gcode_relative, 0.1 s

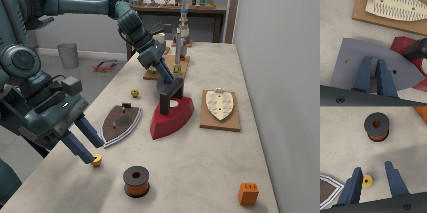R 455 -228 69, 54 1 -84, 0 -100 -1, 38. L 556 139 75, 58 0 -81, -1 -100 -1, 12. Base. Camera 663 -575 401, -16 84 -51, 98 19 0

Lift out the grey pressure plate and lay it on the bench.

T2 G91 G1 X2.9 Y3.9 Z-13.5 A0.0 B0.0 C0.0 S0.4
